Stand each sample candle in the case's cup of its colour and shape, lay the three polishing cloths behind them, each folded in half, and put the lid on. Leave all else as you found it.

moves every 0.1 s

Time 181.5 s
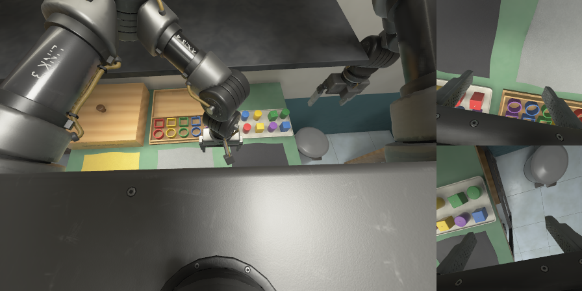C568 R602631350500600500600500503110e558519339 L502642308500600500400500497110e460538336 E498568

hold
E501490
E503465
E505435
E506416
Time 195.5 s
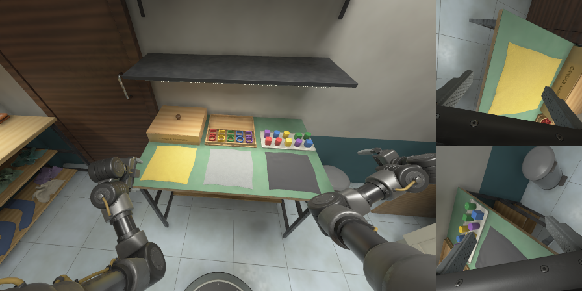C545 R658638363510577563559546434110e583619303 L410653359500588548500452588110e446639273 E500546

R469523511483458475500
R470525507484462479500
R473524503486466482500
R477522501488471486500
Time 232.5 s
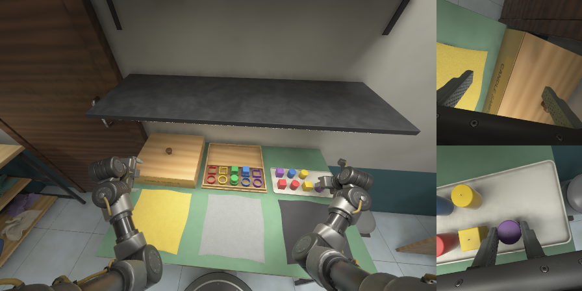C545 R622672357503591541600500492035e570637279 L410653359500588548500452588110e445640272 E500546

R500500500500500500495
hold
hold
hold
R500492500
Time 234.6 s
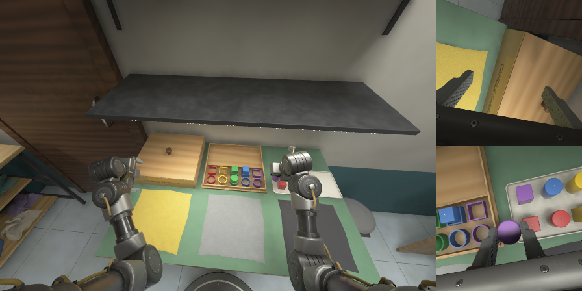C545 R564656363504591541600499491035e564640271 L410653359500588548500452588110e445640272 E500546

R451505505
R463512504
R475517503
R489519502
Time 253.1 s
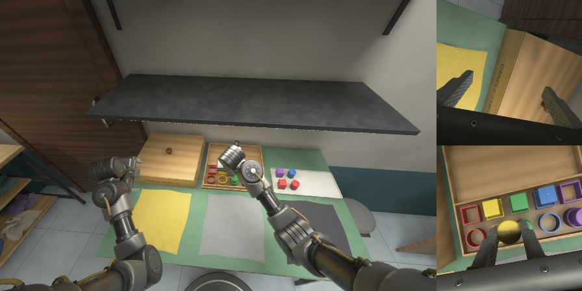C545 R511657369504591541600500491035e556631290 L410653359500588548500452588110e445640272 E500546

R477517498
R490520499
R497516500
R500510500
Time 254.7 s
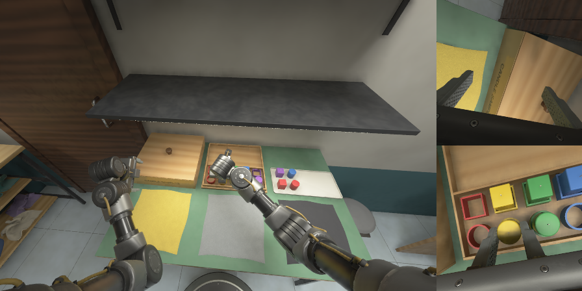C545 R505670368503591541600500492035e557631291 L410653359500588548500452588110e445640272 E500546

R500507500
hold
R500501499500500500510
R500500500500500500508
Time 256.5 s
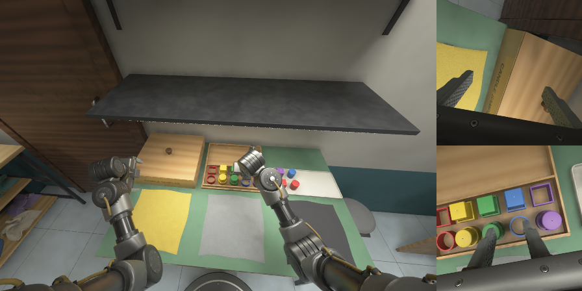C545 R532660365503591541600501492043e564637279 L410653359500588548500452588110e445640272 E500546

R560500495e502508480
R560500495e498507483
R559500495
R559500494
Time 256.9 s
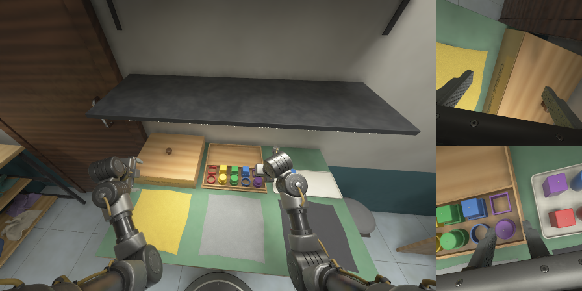C545 R555660363503591541600501492043e563640272 L410654359500588548500452588110e445639272 E500546

R560500495
R559500495499501499500
R557500495
R555502496
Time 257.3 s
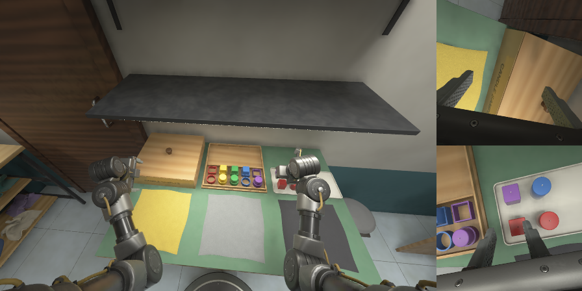C545 R577660361503591540600500491043e560640271 L410653359500588548500452588110e445640272 E500546

R547508496
R537513497
R524517499
R512518500
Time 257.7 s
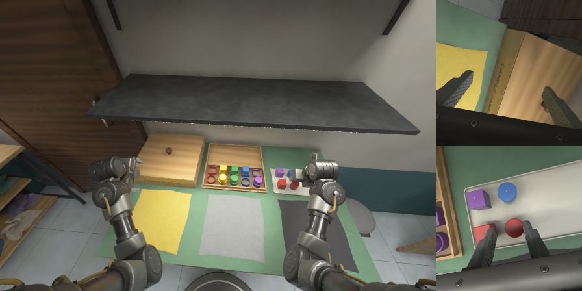C545 R592664360503592540600500491043e561640272 L410653359500588548500452588110e445640272 E500546

R504517500
R500514500
R500511499
R500509500
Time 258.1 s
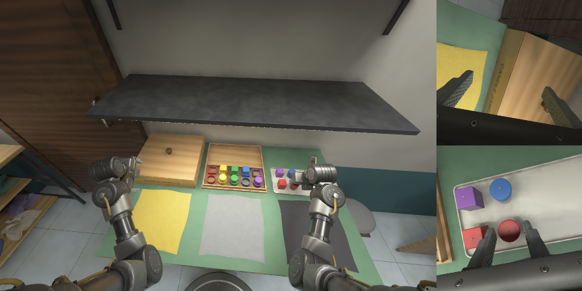C545 R593670360504592540600500491043e564641270 L410653359500588548500452588110e445640272 E500546

R500508500
R500506500
hold
hold
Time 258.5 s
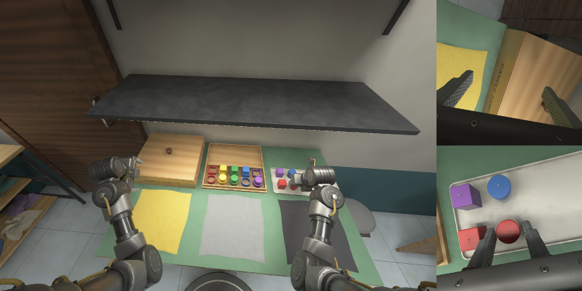C545 R593672360504591540600500491043e565641268 L410653359500588548500452588110e445640272 E500546

R500500500
R500500500500500500495
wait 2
R500500500
R499500500500500500495
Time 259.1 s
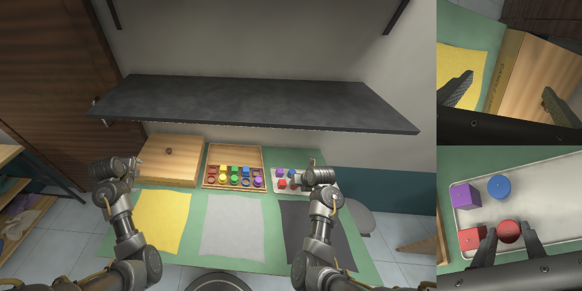C545 R593672360504591540600500491038e565641268 L410653359500588548500452588110e445640272 E500546

hold
R500500500500500500495
hold
R500500500500500500495
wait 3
R500493500
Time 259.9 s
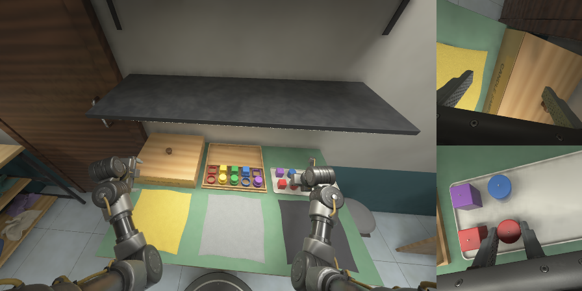C545 R593672360504591540600500491035e566641268 L410653359500588548500452588110e445640272 E500546

R500484500
R500473500
R498468500
R487467501
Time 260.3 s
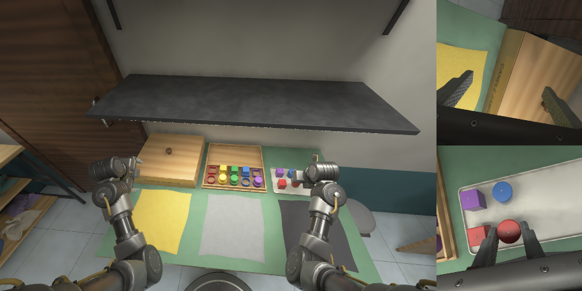C545 R592666360504591540600500491035e562640272 L410653359500588548500452588110e445640272 E500546

R472471503
R458481504
R449492504
R445499504
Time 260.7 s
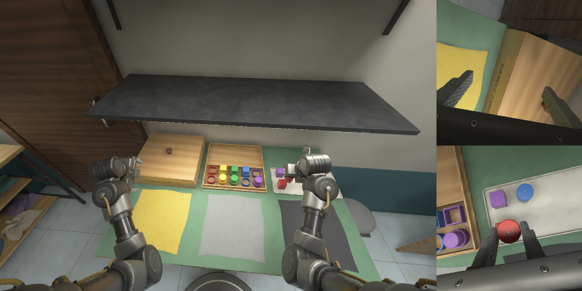C545 R579656361505592540600499491035e560640273 L410653359500588548500452588110e445640272 E500546

R444500505
R443500506
R443500506
R443500505e498496510
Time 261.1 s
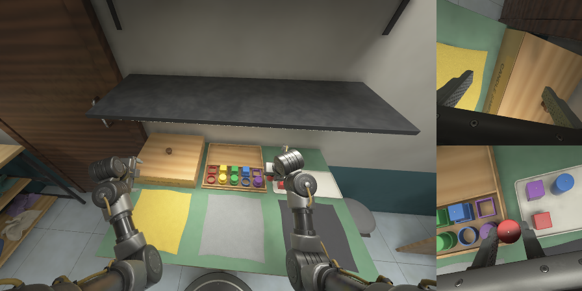C545 R558656363505592540600499491035e563640273 L410653359500588548500452588110e445640272 E500546

R443499505
R444500505
R443500506
R442500506
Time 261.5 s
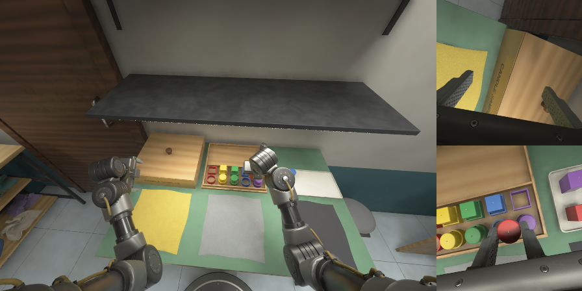C545 R537657365505591540600499491035e562637278 L410653359500588548500452588110e445640272 E500546

R443499506
R443499505
R444500505
R443500505
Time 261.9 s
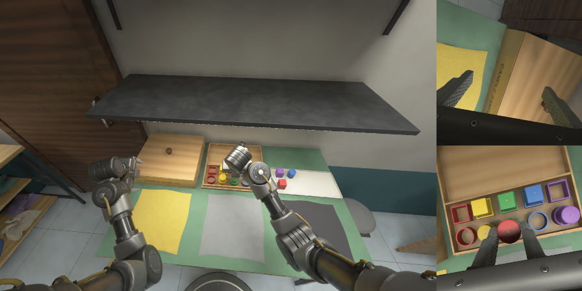C545 R516656367505591540600499491035e557633287 L410653359500588548500452588110e445640272 E500546

R445500505
R447501504
R453504504
R465511503
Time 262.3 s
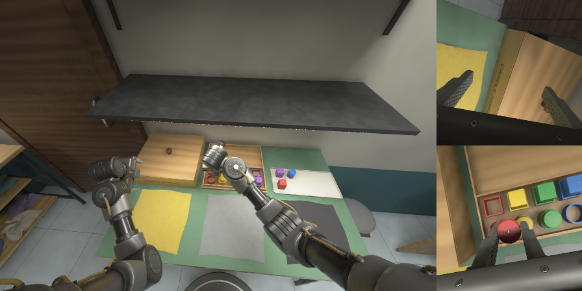C545 R499657368504592540600499491035e548626295 L410654359500588548500452588110e445640272 E500546

R478516502
R490519500
R497515500
R500510500
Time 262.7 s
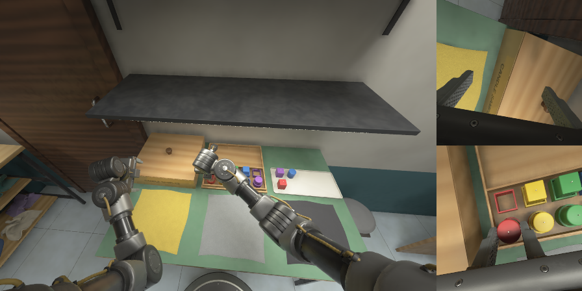C545 R491663369504591540600499491035e546624297 L410654359500588548500452588110e445640272 E500546

hold
hold
hold
R501501499
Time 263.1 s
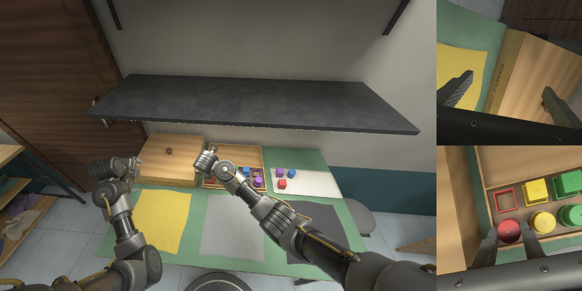C545 R490664369504591540600500491035e546625297 L410654359500588548500452588110e445640272 E500546

R501502499
R501504499
R500506500
R500508500
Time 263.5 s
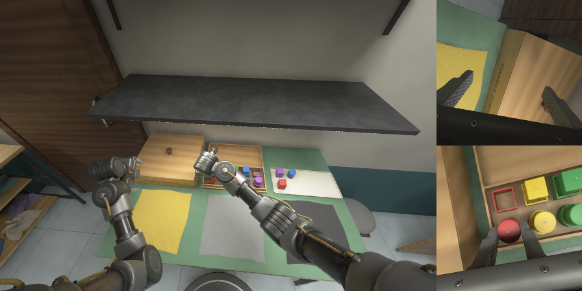C545 R491666369504592540600500491035e546625296 L410653359500588548500452588110e445640272 E500546

R500508500
R500508500
R500508500
R500508500
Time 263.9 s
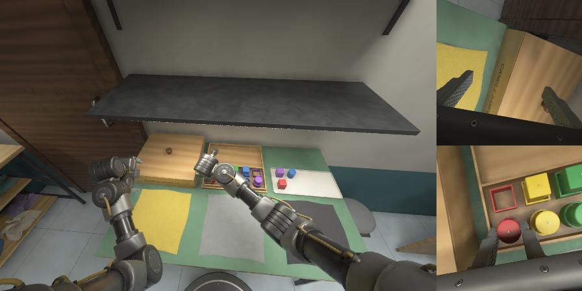C545 R491670369504592540600500491035e547625296 L410653359500588548500452588110e445640272 E500546

R500506500
hold
R500501499500500500510
R500500499500500500508
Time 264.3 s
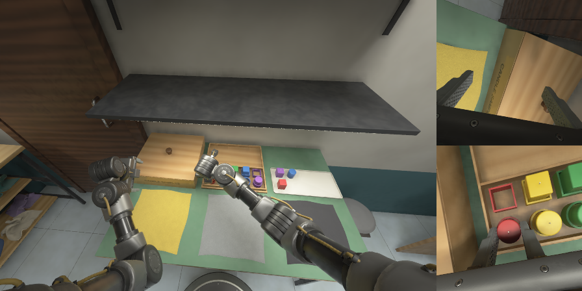C545 R491671369504591540600500491035e547625296 L410654359500588548500452588110e445640272 E500546

hold
R500500500
hold
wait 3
R500491500
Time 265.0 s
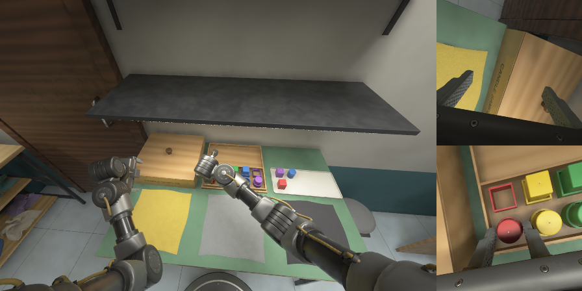C545 R491671369504592540600500491043e547625296 L410654359500588548500452588110e445640272 E500546

R502482500
R508474499
R518474498
R534480497
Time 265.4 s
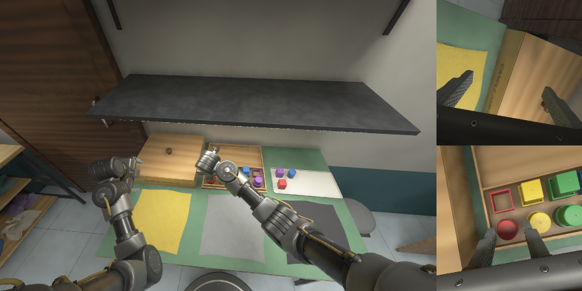C545 R493663369504591540600500491043e548626295 L411654359500588548500452588110e445640272 E500546

R548488496
R558497495
R560499495
R560501495
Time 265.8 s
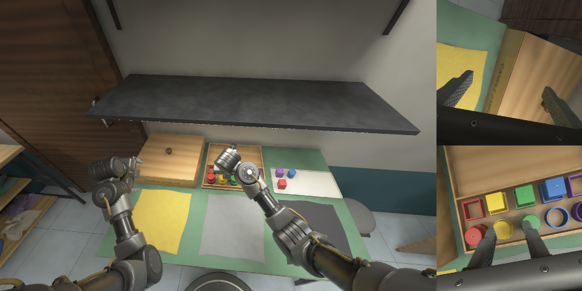C545 R513660367504592540600500491043e557632288 L410653359500588548500452588110e445640272 E500546

R558500495
R559501495
R559500495e510512476
R560500495e505510477
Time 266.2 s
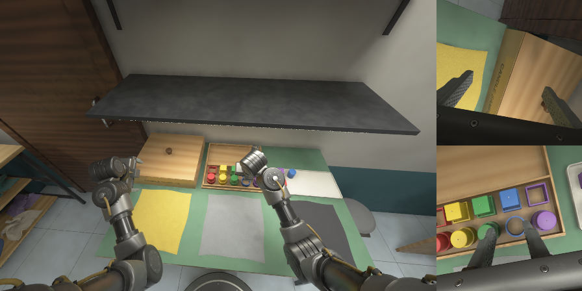C545 R535660365503592540600500491043e563637278 L410653359500588548500452588110e445639272 E500546

R560500494501500500500e501508480
R559500494
R558500495
R557501496500501499500
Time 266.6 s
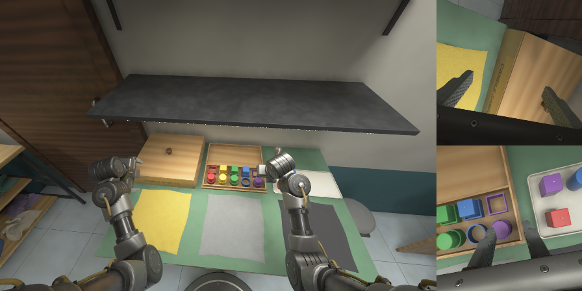C545 R557660363503591541600501491043e562640271 L410654359500588548500452588110e445640272 E500546

R554503496
R546508496
R537513497
R523517498
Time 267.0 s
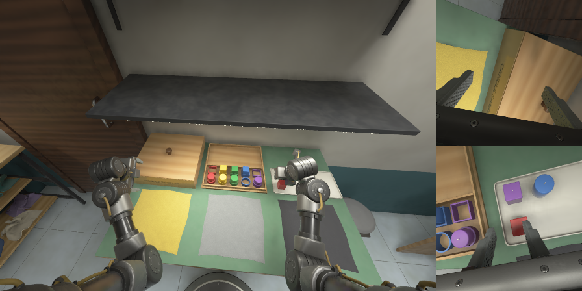C545 R575663361504591541600500491043e561641270 L410654359500588548500452588110e445640272 E500546

R512518499
R504517500
R501514500
R500511500
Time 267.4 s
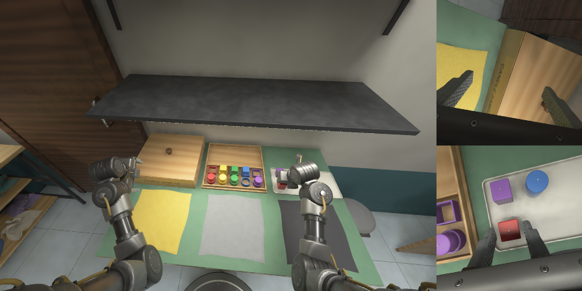C545 R578669361504591541600500491043e566642267 L410654359500588548500452588110e445640272 E500546

R500510500
R499508500
R500506500
R500503500
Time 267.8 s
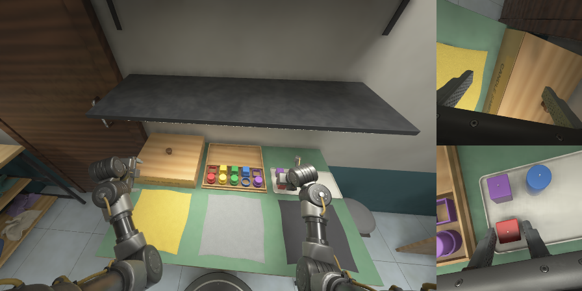C545 R578672361504591541600500490043e568642266 L410654359500588548500452588110e445640272 E500546

hold
hold
R500500500500500500495
hold
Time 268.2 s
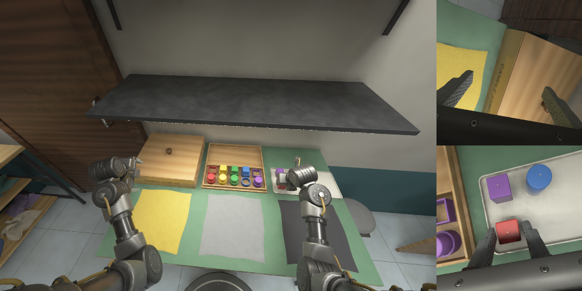C545 R578673361504591541600500490041e569642266 L410654359500588548500452588110e445640272 E500546

R500500500500500500495
R500500500500500500495
R500500500500500500495
R500500500500500500495
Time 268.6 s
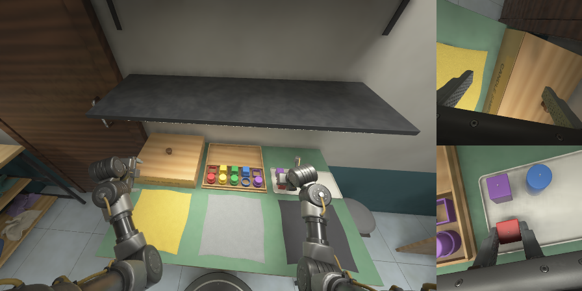C545 R578673361504591541600500490032e569642266 L410654359500588548500452588110e445640272 E500546

hold
R500500500500500500495
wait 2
R500492499
R500484499
R499474500
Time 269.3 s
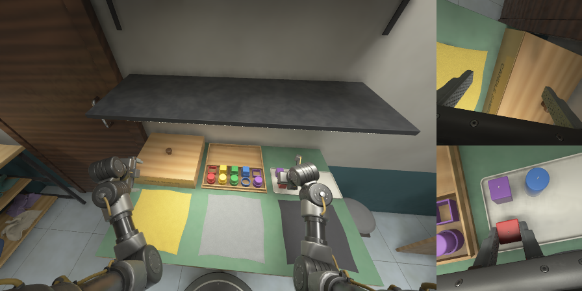C545 R578669361504591541600500491032e566642267 L410654359500588548500452588110e444640272 E500546

R497469501
R488468504
R476471506
R462481510
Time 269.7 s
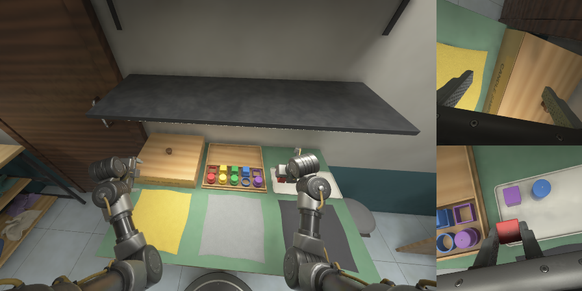C545 R572658363504591541600500490032e561640272 L410654359500588548500452588110e445640272 E500546

R453490512
R448497513
R447499513500499501500
R446500513
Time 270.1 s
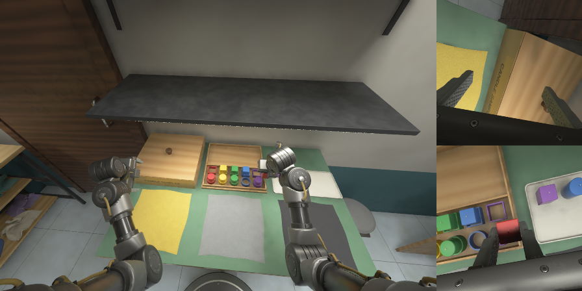C545 R553656367504591541600500491032e563638276 L410654359500588548500452588110e445640272 E500546

R446500514
R446501514
R446500514
R446500514
